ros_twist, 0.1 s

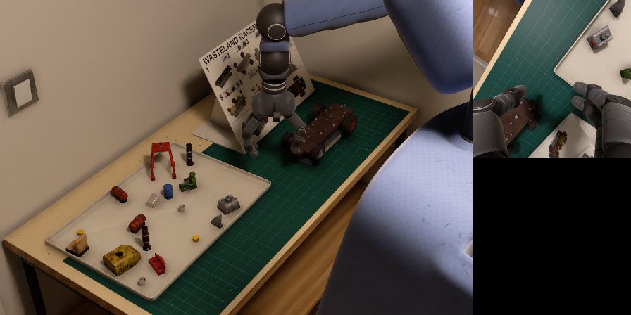R 786 -322 113, 0 -1 -100, 63 78 -1, 86, tips 0 -59 177, 15 49 178, -15 50 178. Base. Camera -299 648 1151, 63 -50 -59, -62 -78 -1

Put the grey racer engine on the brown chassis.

twist: {linear: {x: -0.034, y: 0.232, z: -0.020}, angular: {x: -0.01, y: 0.00, z: 1.00}}
gripper: {position: 0.068}
thumb: {thumb_x: 0.000, thumb_y: 0.026, thumb_z: -0.001}
index: {index_x: 0.000, index_y: -0.024, index_z: 0.000}
middle: {middle_x: 0.000, middle_y: -0.030, middle_z: 0.000}
cmd_vel: {linear: {x: 0.000, y: 0.000}, angular: {z: 0.00}}
